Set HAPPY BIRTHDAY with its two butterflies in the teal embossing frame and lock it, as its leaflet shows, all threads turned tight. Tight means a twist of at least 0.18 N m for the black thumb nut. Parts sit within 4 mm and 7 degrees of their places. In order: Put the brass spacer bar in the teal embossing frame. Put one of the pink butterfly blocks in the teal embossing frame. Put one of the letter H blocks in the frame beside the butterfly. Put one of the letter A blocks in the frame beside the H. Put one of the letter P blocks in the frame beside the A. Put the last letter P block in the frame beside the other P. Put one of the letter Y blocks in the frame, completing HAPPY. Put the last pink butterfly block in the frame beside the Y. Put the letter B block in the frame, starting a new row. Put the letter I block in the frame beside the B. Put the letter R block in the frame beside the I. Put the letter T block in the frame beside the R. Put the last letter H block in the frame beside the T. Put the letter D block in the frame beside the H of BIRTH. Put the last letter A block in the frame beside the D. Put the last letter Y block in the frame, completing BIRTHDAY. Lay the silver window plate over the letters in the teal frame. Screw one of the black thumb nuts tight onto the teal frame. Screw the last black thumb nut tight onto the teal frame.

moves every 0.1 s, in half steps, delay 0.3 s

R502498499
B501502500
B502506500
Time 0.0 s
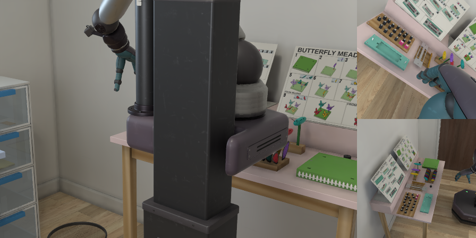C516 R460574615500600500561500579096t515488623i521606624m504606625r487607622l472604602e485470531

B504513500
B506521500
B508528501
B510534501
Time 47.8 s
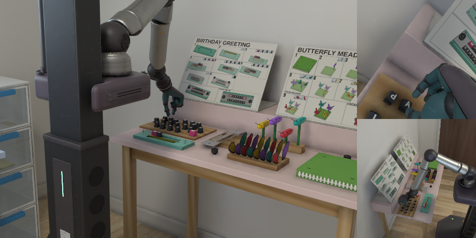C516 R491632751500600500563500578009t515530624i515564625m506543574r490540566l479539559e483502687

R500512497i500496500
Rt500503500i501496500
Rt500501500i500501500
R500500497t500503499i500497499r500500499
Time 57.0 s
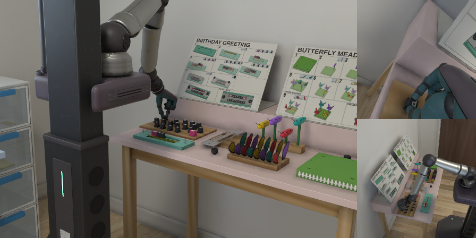C516 R484636756501600501572499570002t515534624i516558625m506544568r490540560l479539554e476507693

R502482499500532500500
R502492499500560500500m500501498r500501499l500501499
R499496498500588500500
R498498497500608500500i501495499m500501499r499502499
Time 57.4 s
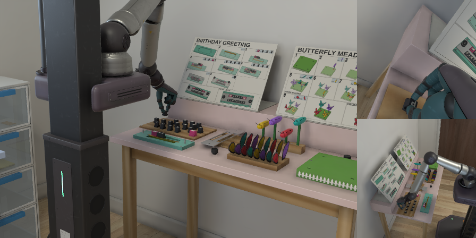C516 R485630756501600501573499569002t515534624i516558625m506544565r490541557l478541552e475502691

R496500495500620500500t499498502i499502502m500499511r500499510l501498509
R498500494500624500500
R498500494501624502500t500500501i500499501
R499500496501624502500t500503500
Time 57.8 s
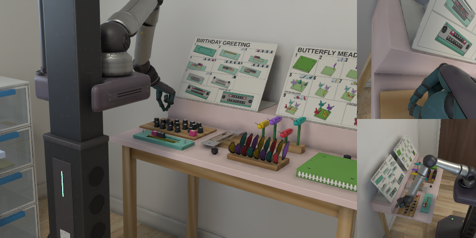C516 R485629757501600501597499524000t516540622i517551624m506545563r490542556l478541551e471506694

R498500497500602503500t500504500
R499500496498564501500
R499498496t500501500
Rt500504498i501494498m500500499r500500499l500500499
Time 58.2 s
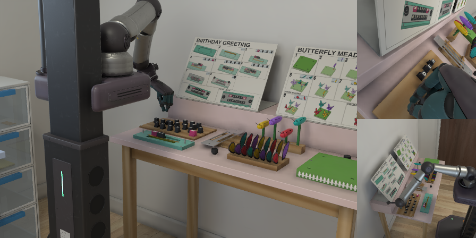C516 R485629756501600502589500455000t515539624i517552626m506543574r490540566l479539560e469518699

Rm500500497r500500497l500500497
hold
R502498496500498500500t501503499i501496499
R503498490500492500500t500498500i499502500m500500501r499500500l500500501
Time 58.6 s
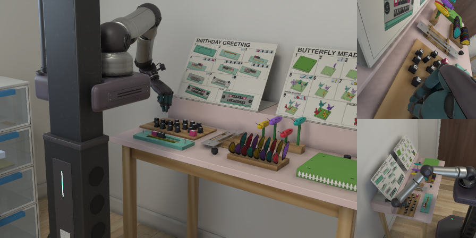C516 R485629756501600501579499438000t515540624i517552625m506543573r490540566l479539559e469525700

R506496481500484500500t500491500i498510500m500500502r500500502l500500502
R510494470500472500500t500489501i498514500m500500503r500500502
R513494460500462500500r500500502
R513494458500456500500t500495500l500500501
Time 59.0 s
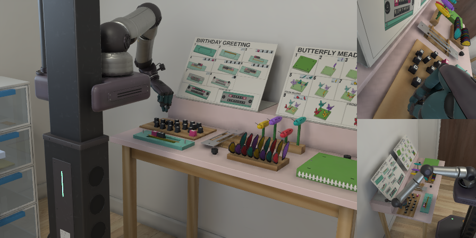C516 R485629756501600500580499440000t515538624i516552625m506543572r490540564l479539558e469525700

R514494455498456501500
R515494456498456501500
R513494458498458501500
R511494464500466500500
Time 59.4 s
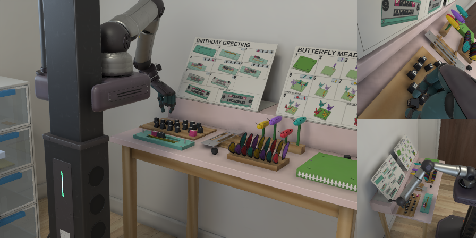C516 R487629750501600500591499458011t515528624i515565625m507544574r490540566l478539559e472516697

R507496472500476500500
hold
hold
hold
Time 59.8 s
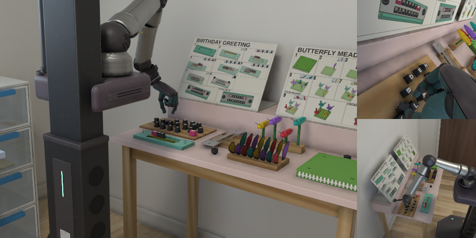C516 R489628743501600500598499480011t515528624i515565626m507544574r490540566l478539560e474508694

hold
R499502498500494500500t500497500i500503500
R496506501500486500500
R494512502500478500500t500498500
R494512502500474500500
R496510501500462500500
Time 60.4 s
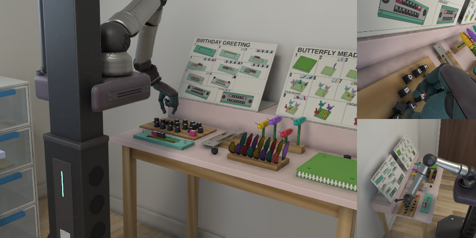C516 R489628742501600500599499484012t515528624i515565626m507544574r490540566l478539560e475506693

R498504501500448500500
R500500500500424500500
R502498499500404500500
R500496497500390500500
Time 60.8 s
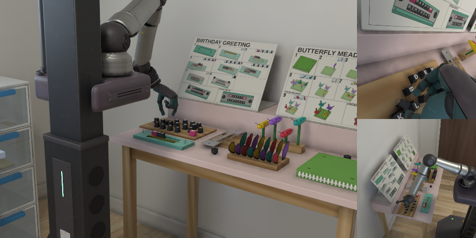C516 R488630743501600500600499496015t515525624i515568626m507544574r490540566l478539560e474506693

R499498496500384503500
R495498494500382503500
R497500492498384501500
R497500492498400501500
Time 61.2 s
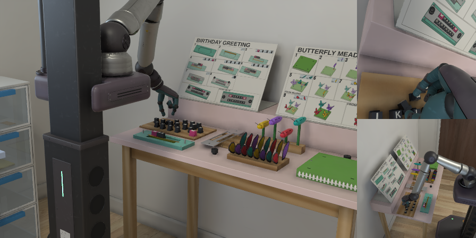C516 R489630744501600500589499546015t515525624i515568626m507544574r490540566l478539560e475500690

R501498494501420502500
R502498496501452502500
hold
R501496502501492502500
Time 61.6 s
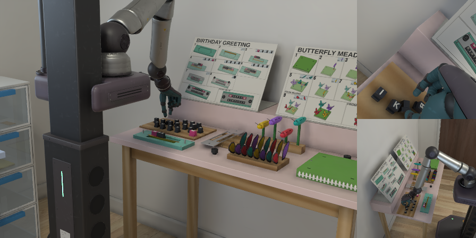C516 R488631743501600499542501591015t515525624i515568626m507544574r490540566l478539560e487498682

hold
R502498499
hold
R500504497
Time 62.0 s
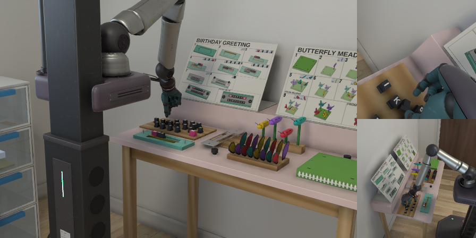C516 R488631743501600499522501598015t515525624i515568626m507544574r490540566l478539560e495500678

R499516498
R500528500503500500500
R500534500e525542504
R499534498
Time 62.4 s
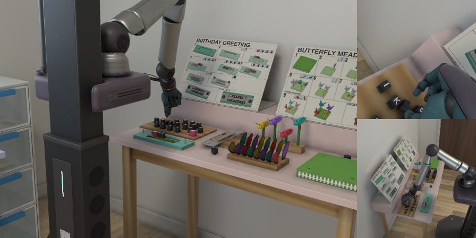C516 R488630743500600499521501598015t515525624i515568626m507544574r490540566l478539560e495500677

R499528498503502500500
R500522497
R500516497
R499510498
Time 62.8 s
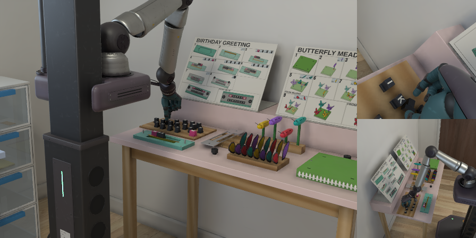C516 R488636743500600500521500598015t515525624i515568626m507544574r490540566l478539560e499505678

R499506498
hold
hold
Rt500505500i500495500
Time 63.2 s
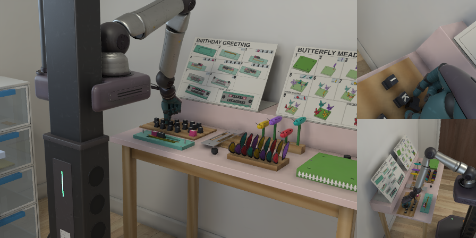C516 R488639743500600501522499598015t515525624i515568626m507544574r490540566l478539560e500509678

hold
Ri500494500
Rt500504500i501494500
Rt501503499i501495498
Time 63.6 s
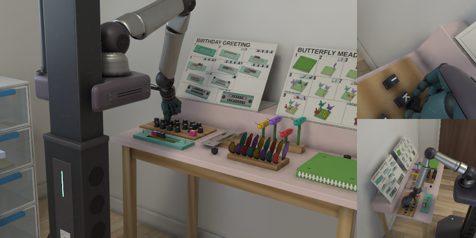C516 R488640744500600501522499598012t515528624i515566626m507543574r490540566l478539560e500510678

Rt501507498i501492497m500500497r500500498l501500498
Rt501511497i501489496r500500497
Ri501490497m500500497r500500497l501500497
Rt501512497m500500497r500500497
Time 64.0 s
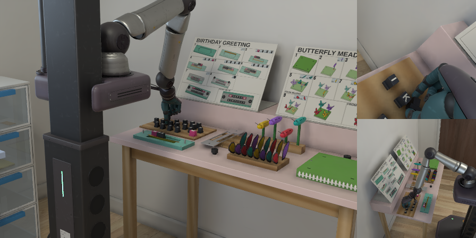C516 R488640744500600501522499598009t515529624i516562625m507544574r490540566l478539560e500509678

Rm500500497r500500497l500500498
Rm500500497r500500497l500500498
hold
Rt500511497m500500497r500501497l500501498
hold
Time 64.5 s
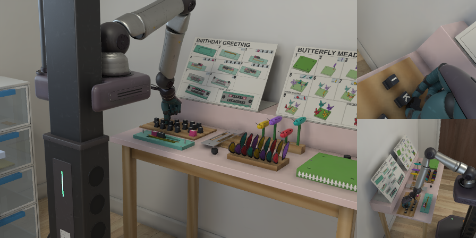C516 R488640744500600501522499598008t515530624i515562625m507544569r490540562l479539556e500510678

Rm500500497r500501497l500501498
hold
Rt501511497m500501498r500501498l500501498
R500496500
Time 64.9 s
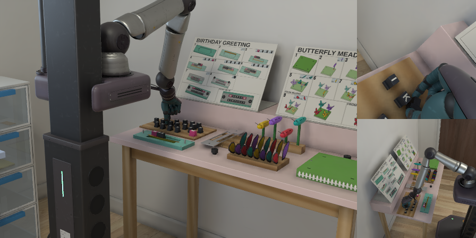C516 R488640744500600501522499598008t515530624i515562625m507544566r490541558l479540553e500510678

hold
Rm500500499r499502499
hold
hold
R500494497
